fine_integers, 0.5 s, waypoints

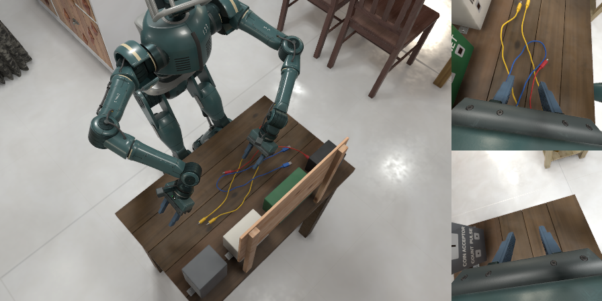R 490 -461 929, -3 -59 -81, -100 6 0, 50. L 512 -72 866, -1 -59 -81, -100 2 0, 50. Base. Camera 984 -654 2246, -36 34 -87, 69 73 0
49018,-46099,92884,18045,-19100,5885,4965,51214,-7174,86622,18325,-18800,6026,5034,0,0,0

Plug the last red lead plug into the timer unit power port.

49016,-46090,92892,18047,-19100,5881,4965,47963,-13341,85588,12356,-22482,4100,5034,6,-1,-1
